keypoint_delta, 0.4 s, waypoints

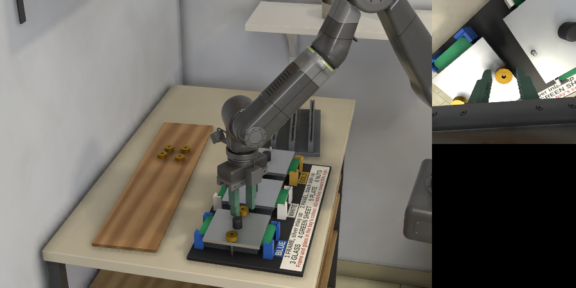R 40 877 1357, 0 100 0, 73 0 68, 38. Base. Camera 948, -1 47 88, 100 2 0

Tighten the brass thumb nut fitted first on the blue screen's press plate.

R500504499528500527473500475 B500500500
